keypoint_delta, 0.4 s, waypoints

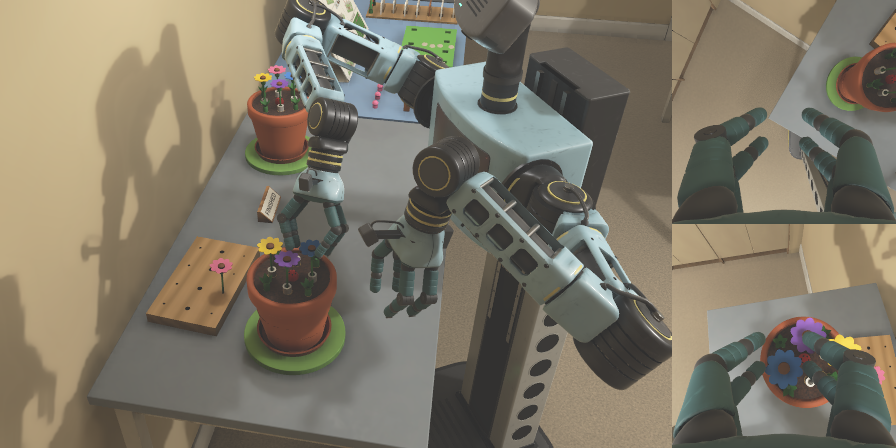R -44 786 917, -19 83 -52, -94 0 34, 38, tips 19 -27 131, 19 27 131, -19 29 131, -19 -30 131. L 87 708 714, -25 96 -8, -34 0 94, 35, tips 19 26 131, 19 -26 131, -19 -26 131, -19 26 131. Base. Camera 1038, 0 63 78, 100 0 0

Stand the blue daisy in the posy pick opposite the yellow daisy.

R500501500513499496488499503t500494500i500507500m500504500r500496500 L500500500499499505502500496t500500500i500500500m500500500r500500500 B500499500
